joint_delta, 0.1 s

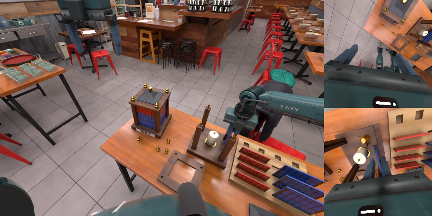R joints 87 38 -107 79 -89 71 -119, 534 -232 154, 1 -1 -100, -33 -94 1, 18. L joints 138 40 -120 81 124 -99 34, 476 263 510, 0 0 -100, 0 -100 0, 110. Torso joints 464. Base. Camera 112 14 639, 74 13 -66, 17 -99 0

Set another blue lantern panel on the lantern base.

R541514517525519547503500 B500500500
